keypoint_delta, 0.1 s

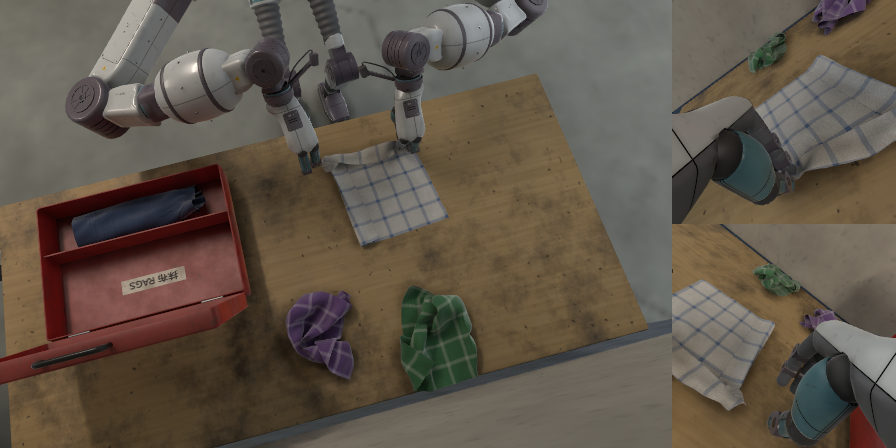R -113 1107 522, 0 100 0, 35 0 -94, 35, tips 21 30 153, 30 86 155, 5 86 155. L 129 1185 583, 0 100 0, -25 0 97, 0, tips 20 -48 154, 29 -63 155, 7 -60 154. Base. Camera 2020, -3 96 29, 100 4 0

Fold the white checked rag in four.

R500500500502500496498500504t500500500i500500500m500500500 L500500500497500513503500487t501512499i500483500m499481500 B500500500
